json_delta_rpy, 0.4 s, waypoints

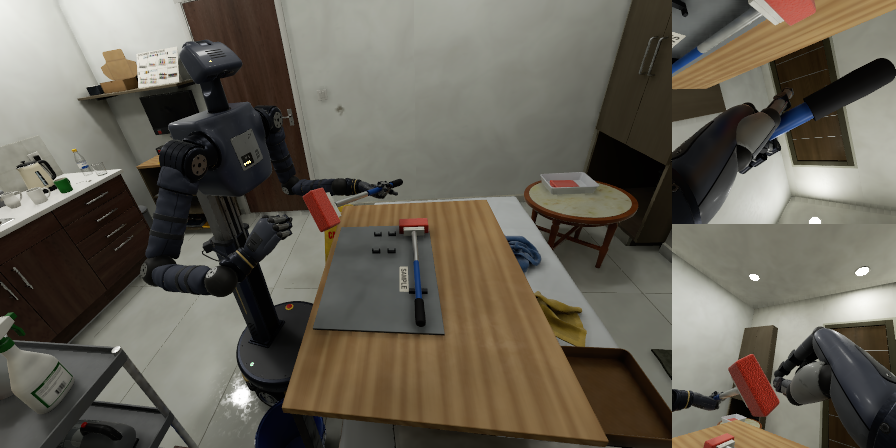R 407 -269 1184, 26 93 -25, 44 12 89, 0, tips 14 39 124, 18 50 125, 6 44 67, -10 41 60, -21 40 55. L 577 228 1092, 78 24 58, -63 32 71, 0, tips 65 -97 78, 22 -39 61, 5 -40 53, -12 -39 50, -29 -44 63. Base. Camera 839 -858 1583, -38 77 -51, 92 36 -14

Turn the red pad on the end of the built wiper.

{"right": {"position": {"x": -11.3, "y": 47.7, "z": -34.5}, "rotation": {"roll": -0.6, "pitch": 0.0, "yaw": 1.4}, "thumb": {"thumb_x": 1.0, "thumb_y": 3.0, "thumb_z": -0.9}, "index": {"index_x": 0.4, "index_y": -3.2, "index_z": -0.8}, "middle": {"middle_x": 0.0, "middle_y": 0.0, "middle_z": 0.1}, "ring": {"ring_x": -0.9, "ring_y": 0.5, "ring_z": -0.7}, "little": {"little_x": 0.5, "little_y": 0.0, "little_z": 0.0}}, "left": {"position": {"x": 0.0, "y": -0.2, "z": 0.4}, "rotation": {"roll": -0.6, "pitch": 0.3, "yaw": 0.0}, "thumb": {"thumb_x": -0.3, "thumb_y": 0.9, "thumb_z": 1.6}, "index": {"index_x": 0.0, "index_y": -2.2, "index_z": -2.7}, "middle": {"middle_x": -0.2, "middle_y": -3.9, "middle_z": -0.6}, "ring": {"ring_x": -0.4, "ring_y": -2.2, "ring_z": -3.1}, "little": {"little_x": -0.1, "little_y": -0.5, "little_z": -1.5}}, "base": {"forward": 0.2, "left": 0.0, "turn_left": 0.0}}
